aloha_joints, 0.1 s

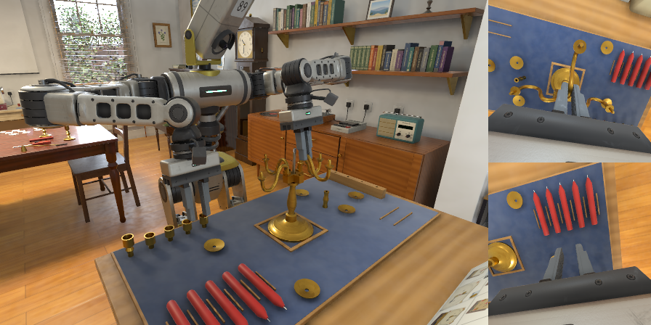R joints 94 57 -95 109 -96 82 50, 457 -243 1014, 18 0 -98, 5 -100 0, 25. L joints 103 27 -93 102 -91 87 78, 457 68 1078, 23 1 -97, 5 -100 0, 9. Torso joints 464. Base. Camera 941 -453 1316, -78 52 -35, 56 83 -1
[1.795, 0.468, -1.629, 1.787, -1.589, 1.525, 1.365, 0.08, 1.642, 0.992, -1.654, 1.910, -1.683, 1.423, 0.878, 0.22, 0.464, 0.000, 0.000, 0.000]

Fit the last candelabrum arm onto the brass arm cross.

[1.791, 0.469, -1.630, 1.790, -1.594, 1.521, 1.366, 0.00, 1.641, 0.992, -1.654, 1.910, -1.683, 1.423, 0.878, 0.22, 0.464, 0.000, 0.000, 0.000]
